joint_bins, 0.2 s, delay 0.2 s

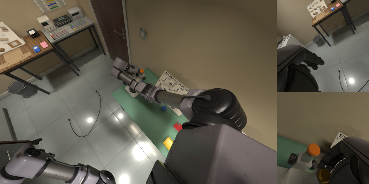R joints 35 10 52 -25 -105 117, 509 -468 322, 0 -1 -100, -60 -80 1, 30, tips 10 25 124, 23 70 126, 5 70 125, -12 62 121, -31 63 109. L joints 26 -2 108 -2 -96 -1, 565 262 487, 0 0 -100, -100 0 0, 96, tips 15 12 123, 26 -105 124, 5 -106 125, -16 -106 122, -40 -102 103. Torso joints 747. Base. Head -57 66. Camera 192 -51 1057, 22 -35 -91, -84 -54 0

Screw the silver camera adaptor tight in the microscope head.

128 128 129 128 127 127 144 131 124 128 128 133 128 128 134 128 128 135 128 127 135 128 128 128 128 128 128 128 255 128 128 128 128 128 128 128 128 128 128 128 128 128 128 128 128 128 128 128 128 128
